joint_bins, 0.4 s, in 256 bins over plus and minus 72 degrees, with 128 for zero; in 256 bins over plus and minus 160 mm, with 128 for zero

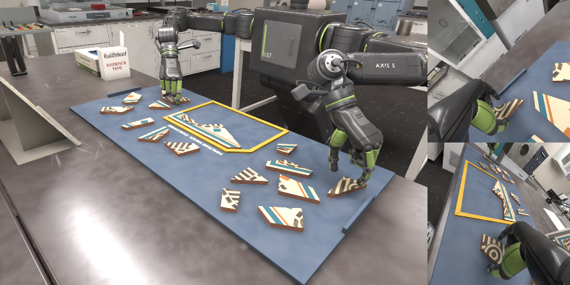R joints 90 64 -95 117 95 -49 -12, 427 -172 26, 2 1 -100, 46 89 2, 39, tips 15 10 125, 15 84 126, 6 44 74, -10 40 66, -21 40 59. L joints 94 74 -94 112 57 -110 117, 413 466 53, 0 3 -100, -8 -100 -3, 28, tips 15 -17 124, 15 -77 125, 6 -44 74, -10 -40 66, -22 -40 59. Torso joints 403. Base. Camera 951 663 399, -56 -66 -49, -77 63 2

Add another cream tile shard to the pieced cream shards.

128 128 128 128 128 128 128 58 127 139 128 128 119 128 128 128 128 128 128 128 128 128 128 128 128 128 128 128 128 128 76 128 128 128 128 128 128 128 128 128 128 128 128 128 128 128 128 128 128 128
